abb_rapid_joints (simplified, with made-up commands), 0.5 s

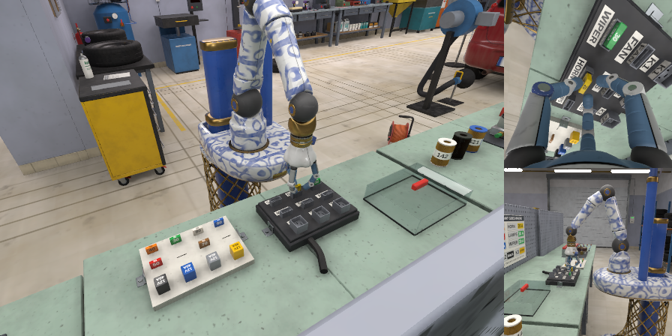R joints -7 12 -7 132 2 37 -2, 384 1 935, 0 0 -100, 100 0 0, 26, tips 0 -18 145, 20 12 147, -19 11 146. Torso joints 541. Base. Camera 916 -417 1450, -74 37 -56, 47 88 -4
MoveAbsJ [-6.7,11.6,-7.1,131.9,2.5,36.9,-2.5], v10, fine, tool0;
g_MoveTo 25.7;
Set_thumb [0.0,-17.7,145.1];
Set_index [19.6,11.6,146.7];
Set_middle [-19.1,10.9,146.5];
Set_torso [541.3];
Set_base [0.0,0.0,0.0];

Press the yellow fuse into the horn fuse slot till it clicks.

MoveAbsJ [-6.8,11.6,-7.1,132.3,2.5,36.6,-2.4], v10, fine, tool0;
g_MoveTo 19.0;
Set_thumb [0.0,-17.6,146.1];
Set_index [14.3,8.3,146.8];
Set_middle [-15.1,8.9,146.5];
Set_base [-0.1,0.0,0.0];
